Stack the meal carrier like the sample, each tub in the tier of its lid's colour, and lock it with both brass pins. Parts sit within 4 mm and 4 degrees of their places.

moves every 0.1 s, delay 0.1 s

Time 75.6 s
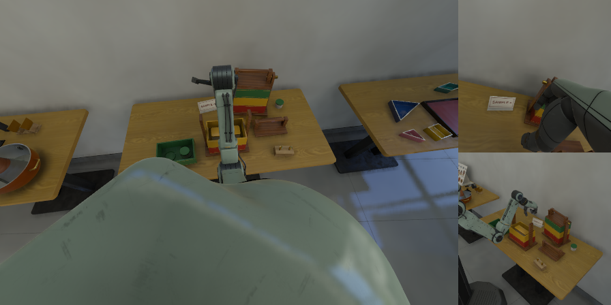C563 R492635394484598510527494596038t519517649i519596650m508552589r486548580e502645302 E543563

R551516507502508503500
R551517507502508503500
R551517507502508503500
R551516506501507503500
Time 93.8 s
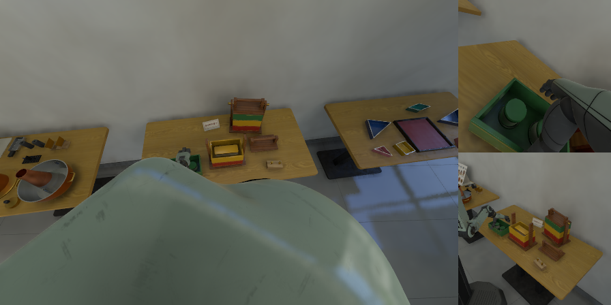C563 R429730345500600499483501599115t519464633i527649633m505649633r484648631e497662254 E543563

Rt500503502i500493505m500494504r500495504
Rt500503501i500493505m500494504r500496504
Ri500494504m500494504r500495504
Rt500502501i501495504m500495504r500495504
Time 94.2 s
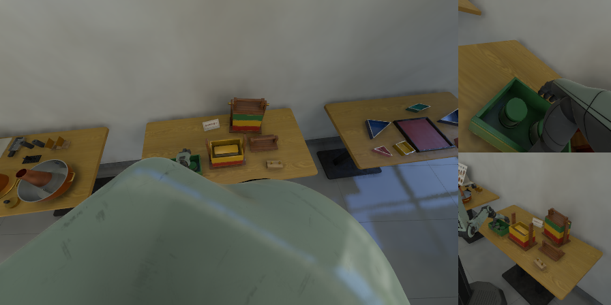C563 R429731345500600500483500599115t520469637i527640640m505641640r484641636e497662255 E543563

Rt500504502i501495503m500495503r500494504
Rt500505503i500495504m500495504r500494504
Rt500505502i500494503m500495503r500494503
Rt500505503i500495503m500496503r500494503
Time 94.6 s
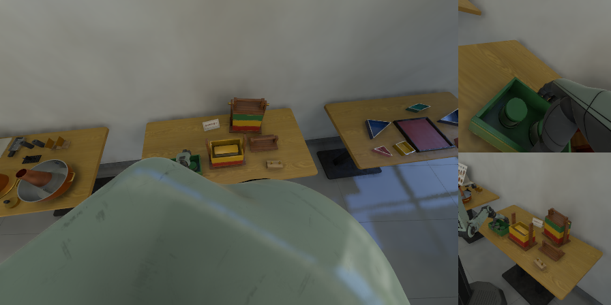C563 R429731345500600500483500599115t519473639i527634644m505635645r484634641e497662254 E543563

Rt500505503i500498501m500495503r500495503
Rm500495503r500496503
Rt500504503m500495503r500495502
Rt500504503m500495502r500494501
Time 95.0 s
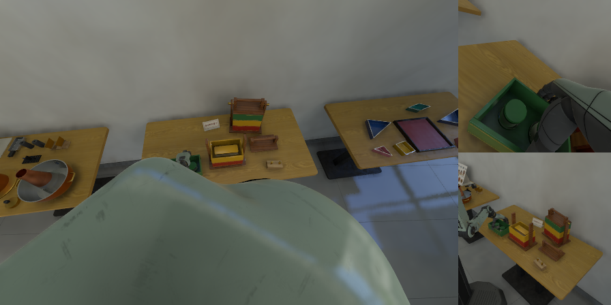C563 R429731345500600500483500599115t519478642i527632646m505630648r484629644e497662254 E543563

Rt500503502m500495501r500497500
Rt500505501i500497501m500499500r500499500
Rt500517504i500491503m500496500r500497501
R500501500t500528506i500485504m500492501r500495501
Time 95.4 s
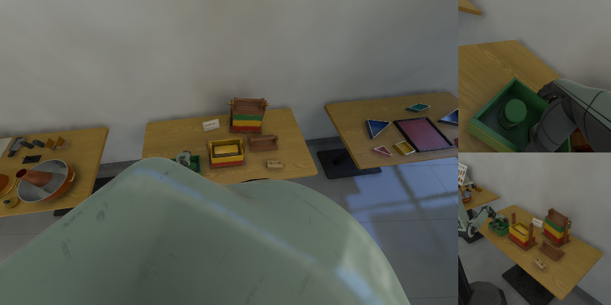C563 R429731345500600500483500599115t520480644i527631646m505627649r484626645e497662254 E543563

Rt499531505i499483504m500489501r500496501
Rt499528505r500495501
R500500500t498527504m501488501
R500491500i500483505m501487502r501493502
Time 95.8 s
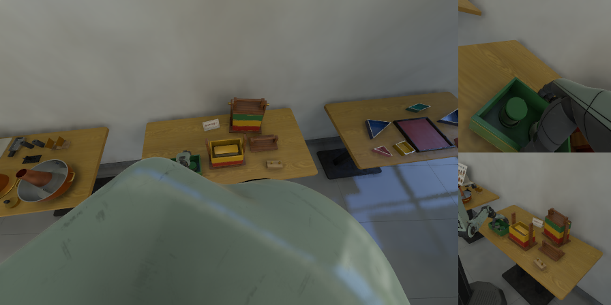C563 R429731345500600499483501599115t521484646i527630646m505628649r484628644e497662255 E543563

R500478500t497526504
R501461498
R503449494t496524503i500481505m501485501
R508448486
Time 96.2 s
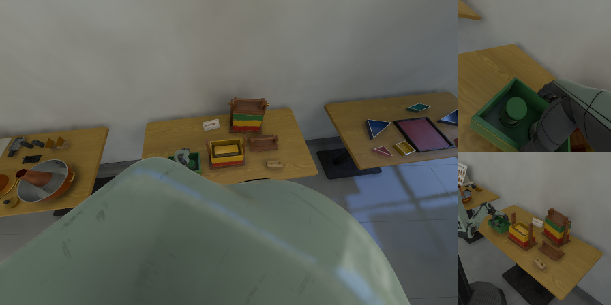C563 R429722345500600500483500599115t521485646i527631646m505629649r484629644e498663253 E543563

R514452478
R521460470500501500500t495524503m501485502r501491502
R526466466
R535471469499501500500
